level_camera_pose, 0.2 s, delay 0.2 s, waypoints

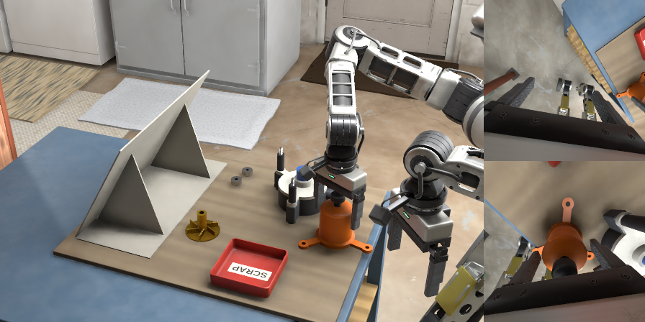R 196 883 1214, 0 100 -1, -66 0 75, 95. L 268 729 856, 0 100 0, -31 0 95, 110. Base. Camera 963, -1 52 85, 100 1 0
R549721553500600499434500575095 L567682464500600500469500595110 B500500500

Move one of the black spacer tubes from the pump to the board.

R549717554500600500434500575095
